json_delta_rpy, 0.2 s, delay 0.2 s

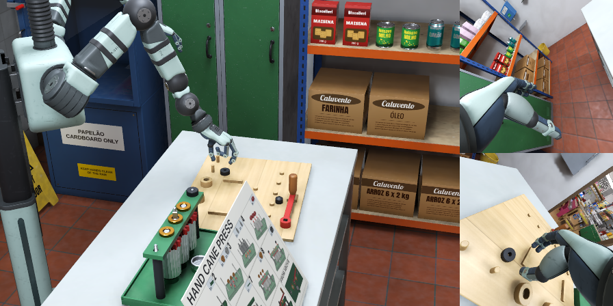R 493 -266 76, 0 0 -100, 80 -60 0, 42, tips 13 12 104, 20 67 105, 5 67 105, -9 33 55. L 490 277 246, 0 0 -100, -100 0 0, 81, tips 13 10 103, 18 -89 104, 3 -89 105, -11 -90 102. Base. Camera -88 -1901 1013, 31 83 -47, 93 -36 -3

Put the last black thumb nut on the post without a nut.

{"right": {"position": {"x": 0.7, "y": 1.5, "z": -1.7}, "rotation": {"roll": 0.3, "pitch": 0.3, "yaw": 0.7}}}
